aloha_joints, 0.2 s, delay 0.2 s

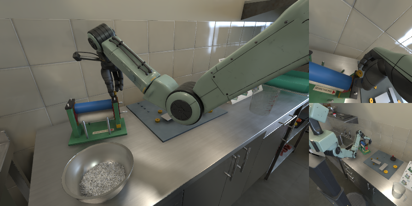R joints -6 39 86 -29 -99 42, 761 -15 192, -1 0 -100, 68 -73 0, 39, tips 19 27 148, 27 85 150, 5 85 149, -16 86 146. Torso joints 750. Base. Camera 209 378 448, 55 -71 -45, -79 -61 -2
[-0.107, 0.676, 1.492, -0.514, -1.729, 0.731, 0.34, 0.019, 0.027, 0.148, 0.027, 0.085, 0.150, 0.005, 0.085, 0.149, -0.016, 0.086, 0.146, 0.750, 0.000, 0.000, 0.000]

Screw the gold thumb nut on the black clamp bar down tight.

[0.030, 0.605, 1.625, -0.070, -1.592, 0.097, 0.34, 0.019, 0.026, 0.148, 0.027, 0.086, 0.150, 0.005, 0.084, 0.149, -0.016, 0.086, 0.146, 0.750, 0.000, 0.000, 0.000]
